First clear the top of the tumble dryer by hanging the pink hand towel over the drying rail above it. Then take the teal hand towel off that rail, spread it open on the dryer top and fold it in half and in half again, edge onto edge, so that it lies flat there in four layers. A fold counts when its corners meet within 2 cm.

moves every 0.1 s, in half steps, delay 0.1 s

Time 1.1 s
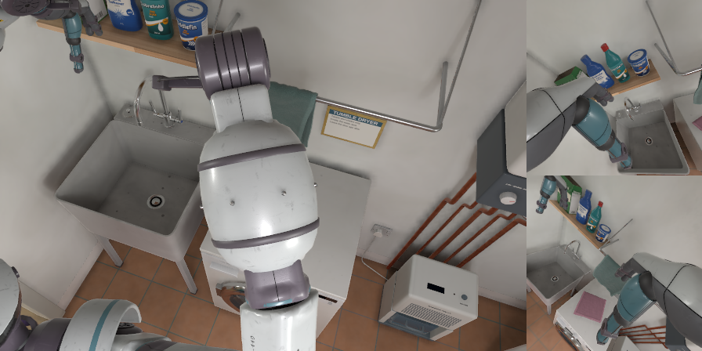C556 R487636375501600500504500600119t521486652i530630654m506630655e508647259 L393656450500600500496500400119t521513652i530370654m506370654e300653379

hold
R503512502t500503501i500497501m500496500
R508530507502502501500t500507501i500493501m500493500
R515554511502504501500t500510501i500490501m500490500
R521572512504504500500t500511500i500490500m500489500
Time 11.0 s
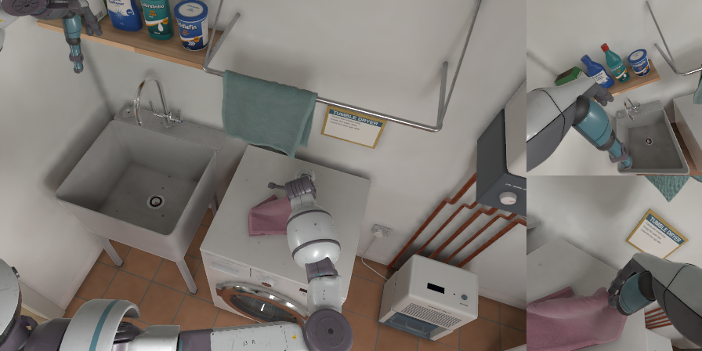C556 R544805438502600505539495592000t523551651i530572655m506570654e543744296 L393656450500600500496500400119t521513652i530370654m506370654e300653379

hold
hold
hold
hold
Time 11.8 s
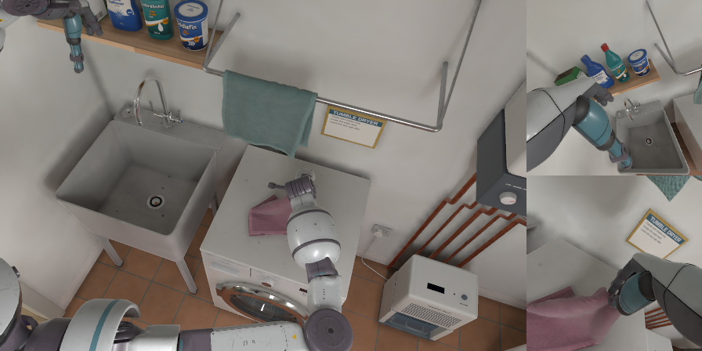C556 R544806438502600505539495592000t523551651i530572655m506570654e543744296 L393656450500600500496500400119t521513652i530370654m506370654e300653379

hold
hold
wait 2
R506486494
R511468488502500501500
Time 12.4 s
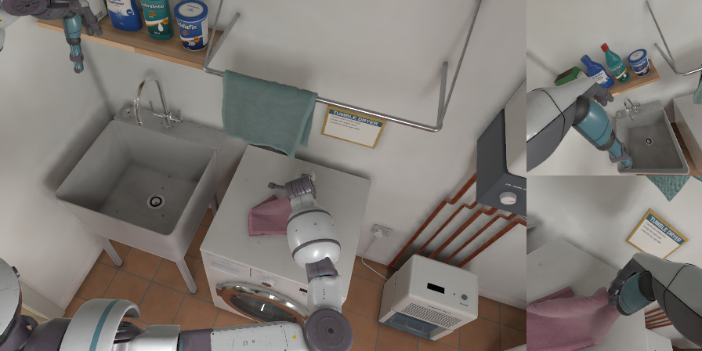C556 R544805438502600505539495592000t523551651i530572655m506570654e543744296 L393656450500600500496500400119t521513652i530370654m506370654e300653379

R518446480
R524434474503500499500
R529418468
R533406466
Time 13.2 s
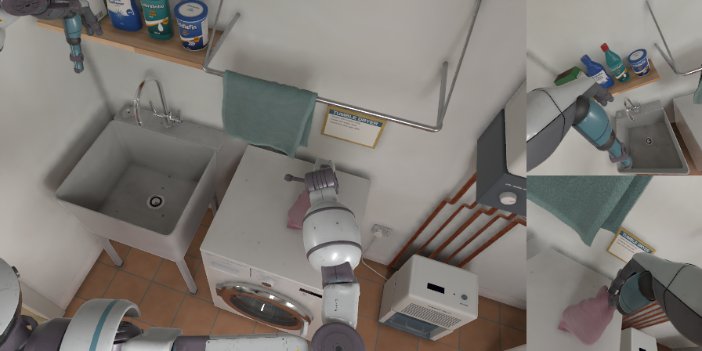C556 R556773426503600508539492592000t523551651i530572655m506570654e544721284 L393656450500600500496500400119t521513652i530370654m506370654e300653379

R537398463502502501500
R536400465
R535400467501500498500
R534396469t502519492
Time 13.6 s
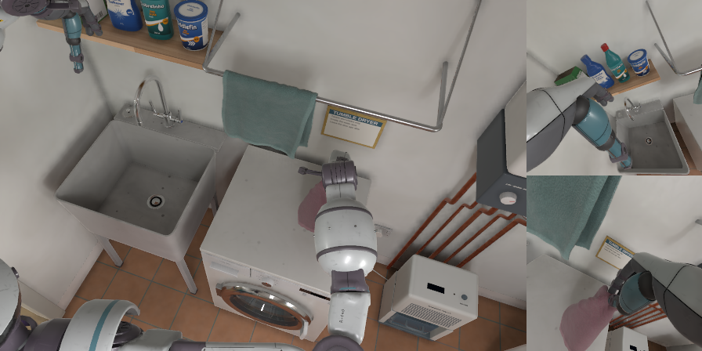C556 R563751418503600509540491591000t523551651i530572655m506570654e542711276 L393656450500600500496500400119t521513652i530370654m506370654e300653379

R532394472503500499500
R528394475503500499500
R526394478504500498500
R524394482507500495500
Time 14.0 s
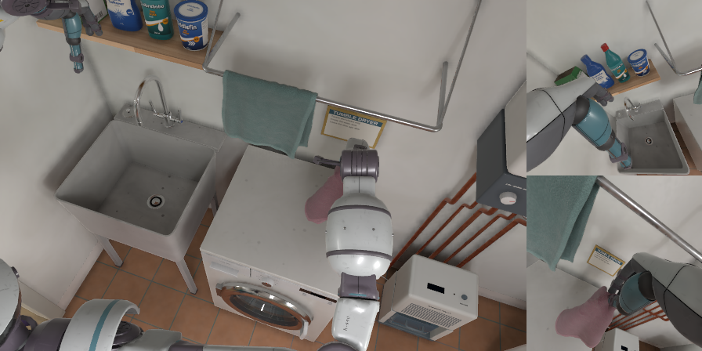C556 R570728412504599511539488591000t523551651i530572655m506570654e542707273 L393656450500600500496500400119t521513652i530370654m506370654e300653379

R524392486510500494500e498490503
R520390489510500494500e498486508
R516390493511500493500e496476511
R516388496511500493500e490456506
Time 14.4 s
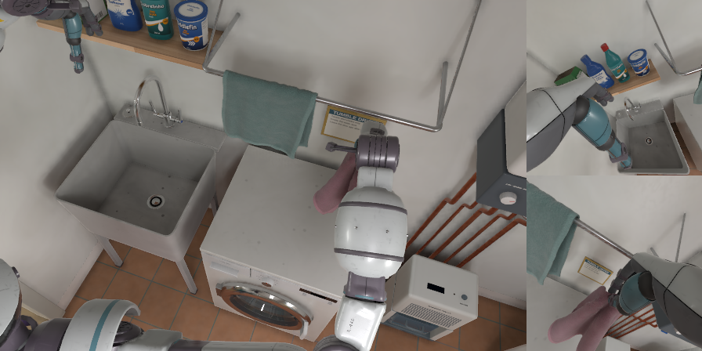C556 R575705410508598518539480590000t523551651i530572655m506570654e541705274 L393656450500600500496500400119t521513652i530370654m506370654e300653379

R514390499511500493500e485440505
R512386502513500494500e480434503
R511390501513500494500e479434504
R512390502514500492500
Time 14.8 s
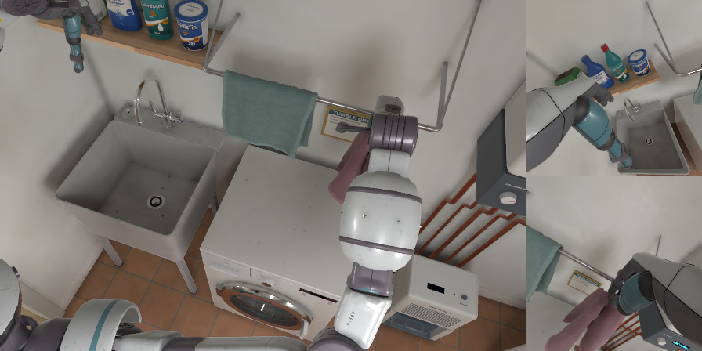C556 R578681410513596526537471588000t523552651i530572655m506570654e538693276 L393656450500600500496500400119t521513652i530370654m506370654e300653378

R512386507518500489500
R515394511519502490500
R518404524516502496500
R524416543513504501500
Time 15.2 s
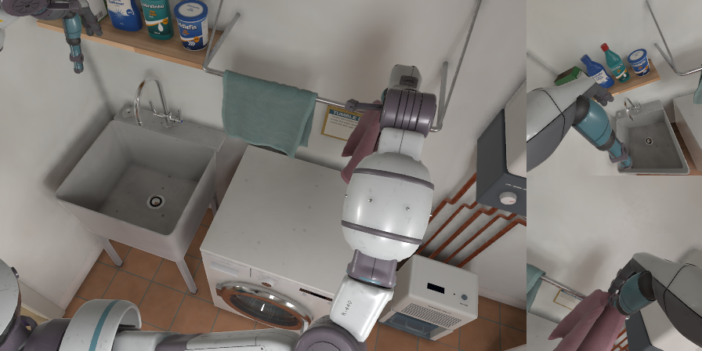C556 R581658413518591536536459584000t523552651i530572655m506570654e534681278 L393656450500600500496500400119t521513652i530370654m506370654e300653379

R528440569513504505500
R532464585512506507500
R535488591512506507500
R535504589513508505500
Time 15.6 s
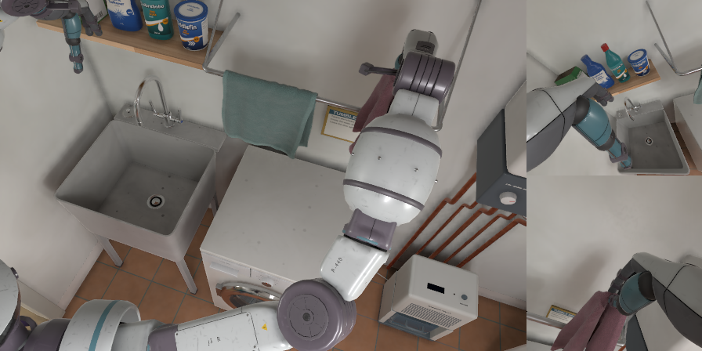C556 R586646428515589543540455580000t522552651i530572655m506570654e527668293 L393656450500600500496500400119t521513652i530370654m506370654e300653379

R534520582510510503500
R531528575507510504500 L502498497
R527540570507510504500
R526550568505510503500
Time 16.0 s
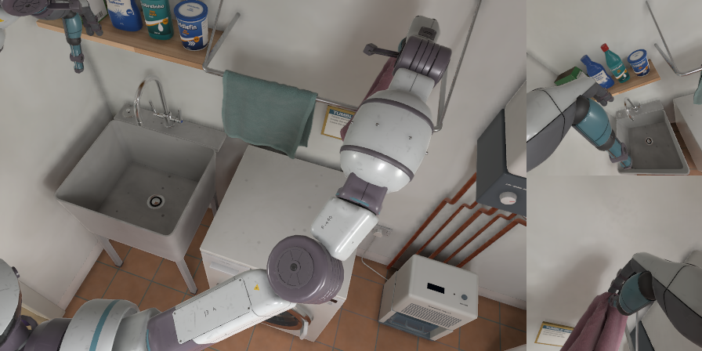C556 R593650445514587547547453575000t522552651i530572655m506570654e523666310 L394656450500600500496500400119t521514652i530370654m506370654e300653379

R522556558503508502500
R518560549499506502500
R515562538495504501500
R512562532490504501500
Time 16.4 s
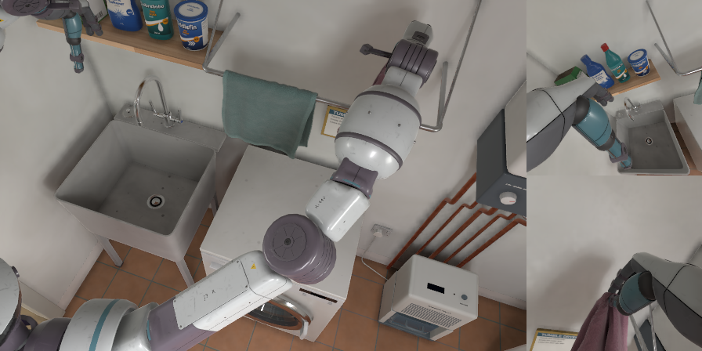C556 R597663457514588546551454572000t522552651i530572655m506570654e521670322 L393656450500600500496500400119t521513652i530370654m506370654e300653379

R508562526490504501500
R506564522488504500500
R505566519488502500500
R505566519489502503500
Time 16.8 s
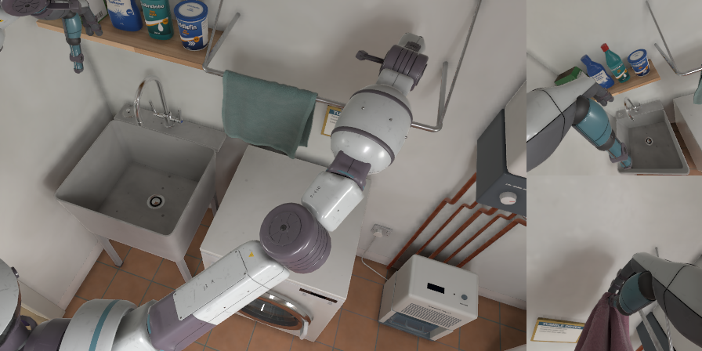C556 R598676462515591538553460575000t522552651i530572654m506570654e520673329 L393656450500600500496500400119t521513652i530370654m506370654e300653379

R507568516489502503500
R505564515490502501500e496512523
R505552512491502500500e494506522 L500500500
R501536510493502501500
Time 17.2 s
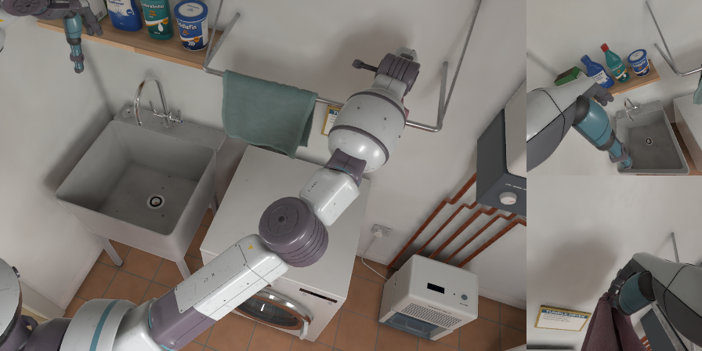C556 R600691465514594531555467577000t522552651i530571654m506570654e520677334 L394656450500600500496500400119t521514652i530370654m506370654e300653379

R499516506
hold
hold
R503498499
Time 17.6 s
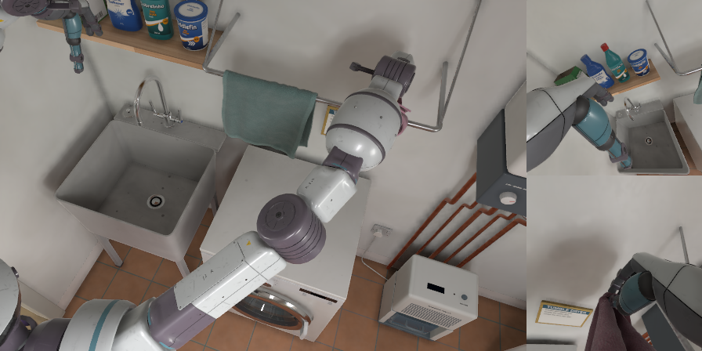C556 R599694466514595529556469577000t522552651i530571654m506570654e519678337 L393656450500600500496500400119t521513652i530370654m506370654e300653379

hold
hold
hold
hold
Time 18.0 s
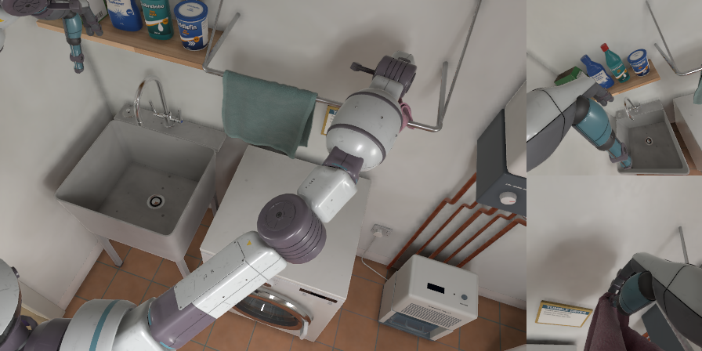C556 R600694466514595529556469577000t522552651i530571654m506570654e519678337 L393656450500600500496500400119t521513652i530370654m506370654e300653379

hold
hold
R500500500
hold
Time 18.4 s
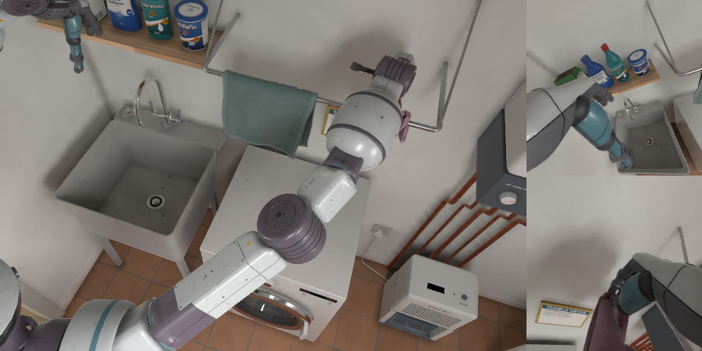C556 R600694466514595529556469577000t522552651i530571654m506570654e519678337 L393656450500600500496500400119t521513652i530370654m506370654e300653379

hold
hold
hold
hold
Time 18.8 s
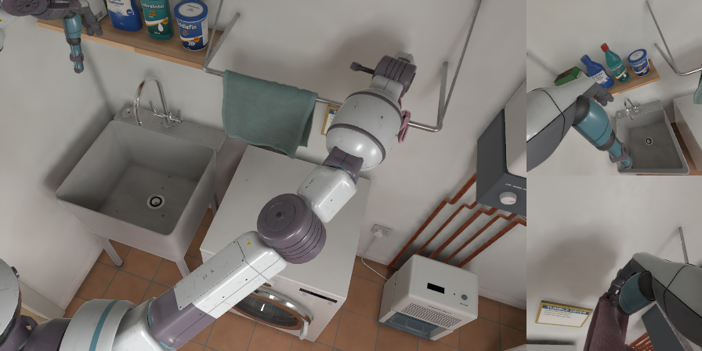C556 R600694466514595529556469577000t522552651i530571654m506570654e519678337 L393656450500600500496500400119t521513652i530370654m506370654e300653379

hold
hold
hold
hold
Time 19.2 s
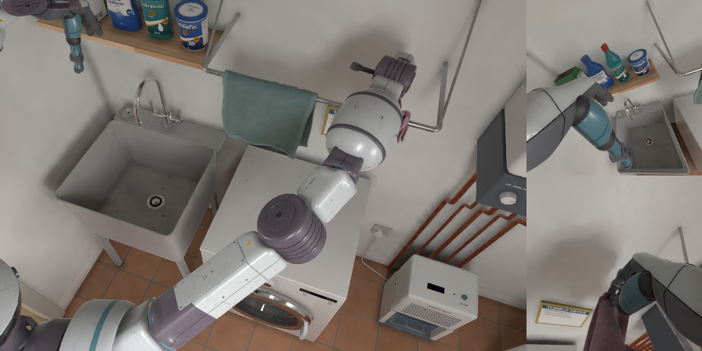C556 R600694466514595529556469577000t522552651i530571654m506570654e519678337 L393656450500600500496500400119t521513652i530370654m506370654e300653379

hold
hold
hold
hold
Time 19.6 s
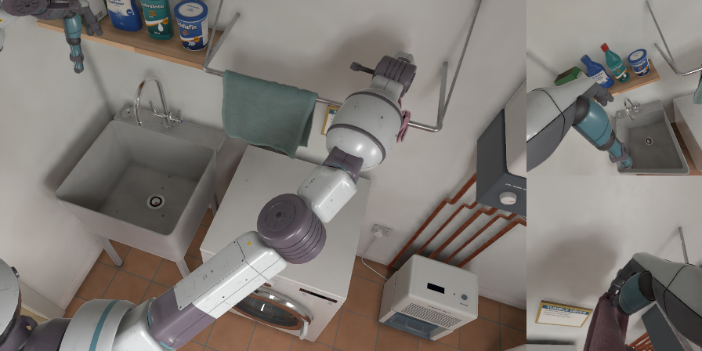C556 R600694466514595529556469577000t522552651i530571654m506570654e519678337 L393656450500600500496500400119t521513652i530370654m506370654e300653379

hold
hold
hold
hold
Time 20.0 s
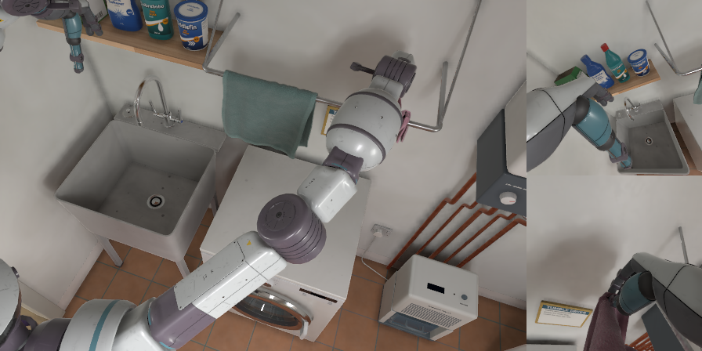C556 R600694466514595529556469577000t522552651i530571654m506570654e519678337 L393656450500600500496500400119t521513652i530370654m506370654e300653379

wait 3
Rt502517493i499485494m500494497
Rt500500499i499499499m500507500
Rt499473503i499519501m499526501
Rt500462503i499527501m500532501
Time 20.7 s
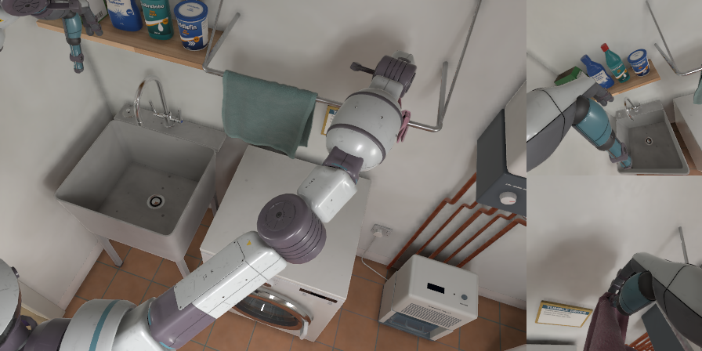C556 R600694466514595529556469577000t522551651i530572654m506571654e519678337 L393656450500600500496500400119t521513652i530370654m506370654e300653379

Rt500463502i500532500m500524501
Rm500514499
Ri500509499
hold
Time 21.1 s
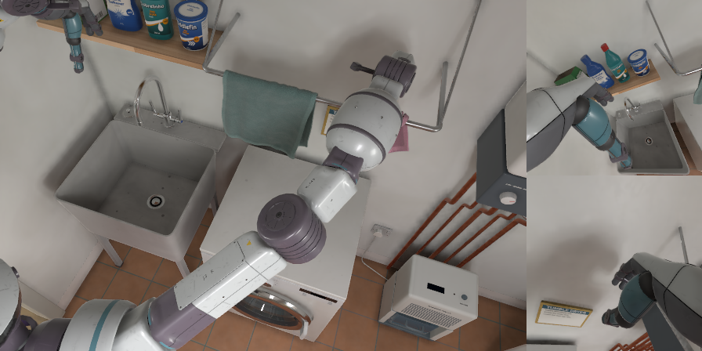C556 R600694466514595529556469577070t521512654i530604655m506603655e519678337 L393656450500600500496500400119t521513652i530370654m506370654e300653379

Rm500501500
hold
hold
hold
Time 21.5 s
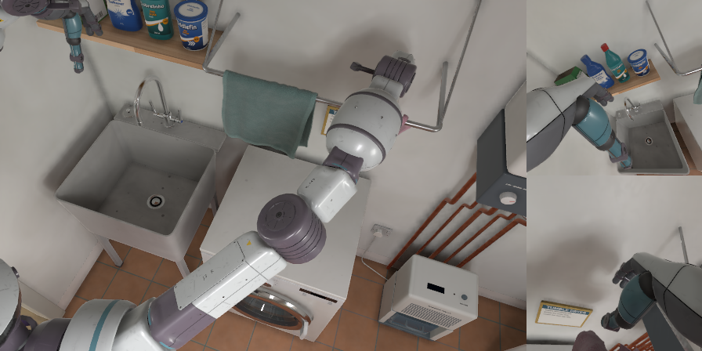C556 R600694466514595529556469577076t521509654i530606654m506606654e519678337 L393656450500600500496500400119t521513652i530370654m506370654e300653379

R500496500
R498488496
R496476491501502498500
R496462486502504497500
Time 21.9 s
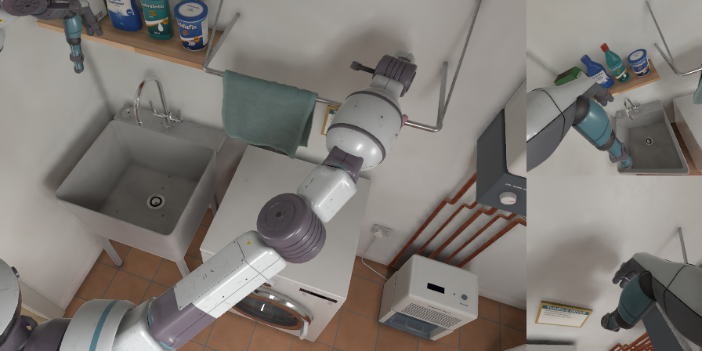C556 R600693466514595529556469577076t521509654i530606654m506606654e519677337 L394656450500600500496500400119t521513652i530370654m506370654e300653379

R495452485
R493448484502504497500
R493448484504504498500
R493448484504504498500
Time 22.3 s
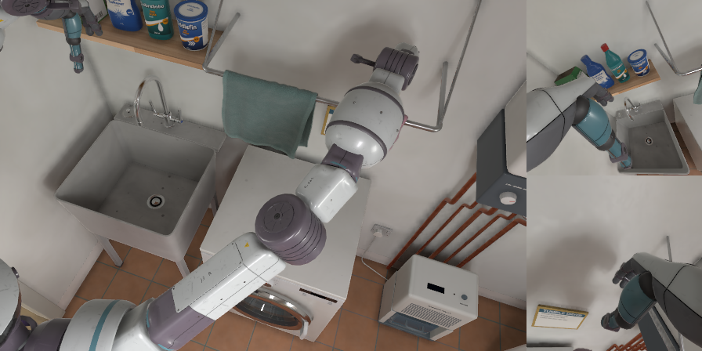C556 R599684463516594530557466575076t521509654i530606654m506606654e518673334 L393656450500600500496500400119t521513652i530370654m506370654e300653379

R495450485502504497500
R495450485
R493448484501504498500
R493448484502504497500
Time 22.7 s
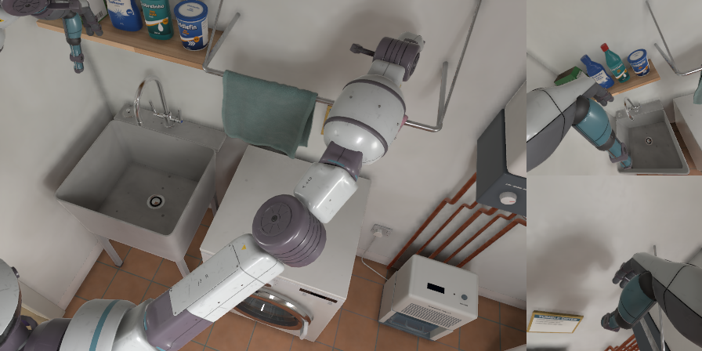C556 R598673460519593531558464573076t521509654i530606654m506606654e516668331 L394656450500600500496500400119t521513652i530370654m506370654e300653379

R493450484502504497500
R496452484504504498500
R496460486
R499476493501502498500
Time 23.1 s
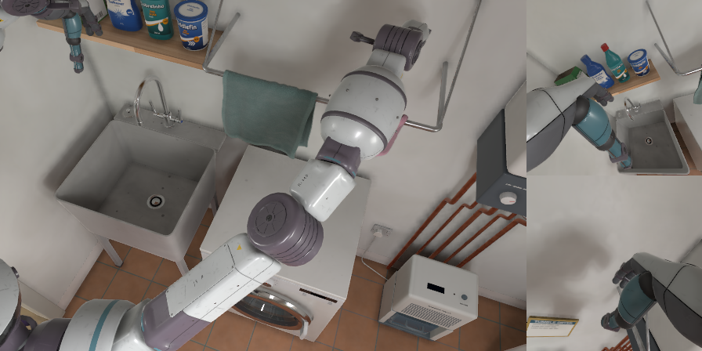C556 R596662457522592532560461570076t521509654i530606654m506606654e514664329 L393656450500600500496500400119t521513652i530370654m506370654e300653379

hold
R501502503
hold
hold
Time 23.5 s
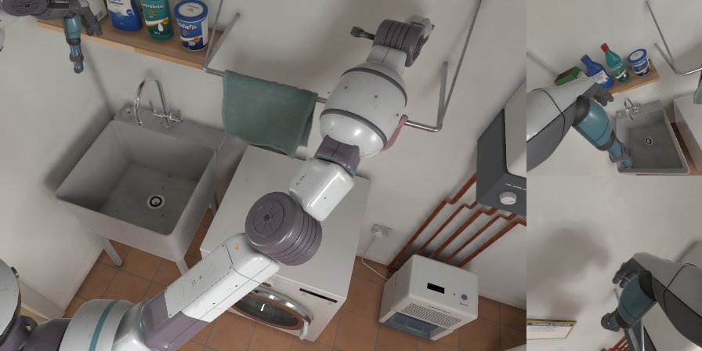C556 R596659456523592533560460570076t521509654i530606654m506606654e513663329 L393656450500600500496500400119t521513652i530370654m506370654e300653379

hold
hold
hold
hold
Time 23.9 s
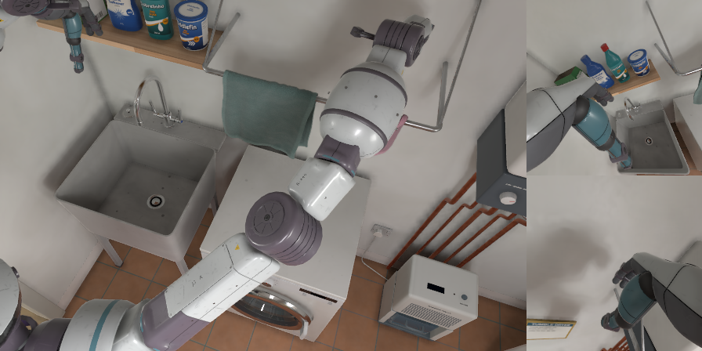C556 R596659456523592533560460570076t521509654i530606654m506606654e513663329 L393656450500600500496500400119t521513652i530370654m506370654e300653379

hold
hold
hold
hold
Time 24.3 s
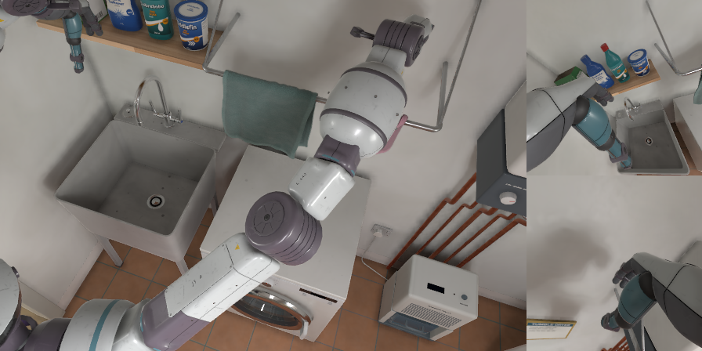C556 R596659456523592533560460570076t521509654i530606654m506606654e513663329 L394656450500600500496500400119t521513652i530370654m506370654e300653379

hold
hold
hold
R490502481504498498500i500498500m500499500 L509510500493494496500t500499500i500501500m500501500
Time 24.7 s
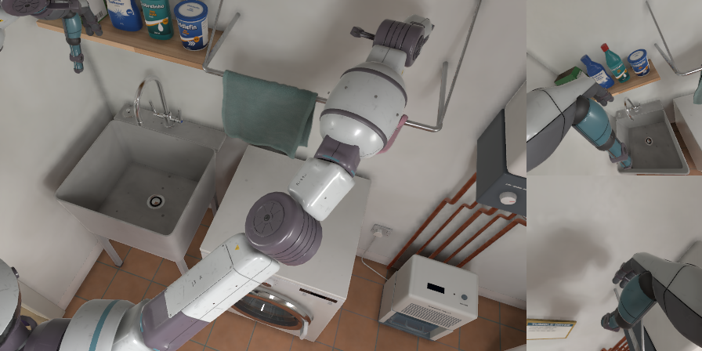C556 R596659456523592533560460570076t521509654i530606654m506606654e513663329 L393656450500600500496500400119t521513652i530370654m506370654e300653379

R478504458510498494500t500504500i500495500m500495500e548504391 L517520498486488492500t500496501i500504501m500505500
R472502436514496492500t500507500i500495500e564528366 L525528493484486488500t500492501i500507501m500508500
R467502428516496493500t500504500i500495500m500495500e571558375 L527528490480484486500t500490501i500510501m500510500
R461500427518494492500t500503500i500495500m500495500e572584385 L529532493478482485500t500489500i500511500m500511500
